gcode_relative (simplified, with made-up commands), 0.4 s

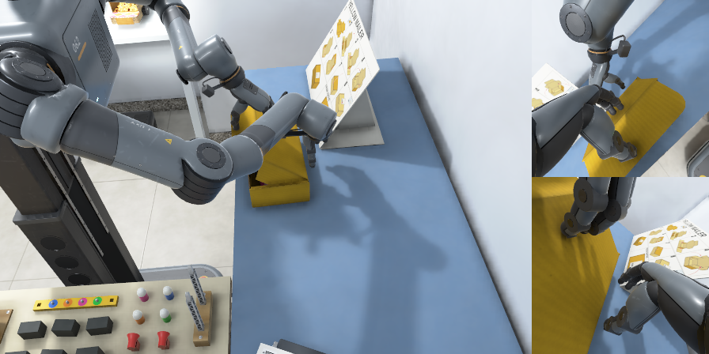R 564 94 83, 2 -1 -100, 13 99 -1, 73, tips 18 7 124, 28 97 125, 6 97 125, -17 97 121. L 410 112 171, -15 2 -99, -97 20 16, 69, tips 17 -3 123, 27 -89 125, 6 -90 125, -16 -89 121. Base. Camera 455 -792 932, -2 69 -72, 100 -5 -8

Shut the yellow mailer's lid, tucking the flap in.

T1 G91 G1 X0.4 Y6.1 Z-18.4 A-0.2 B-2.0 C3.5 S83.7
T1 M100 (thumb) -1.1 -3.2 -0.9
T2 G91 G1 X0.4 Y4.2 Z-0.7 A-0.3 B0.1 C5.3 S69.3
T2 M100 (index) -0.1 -2.2 0.1
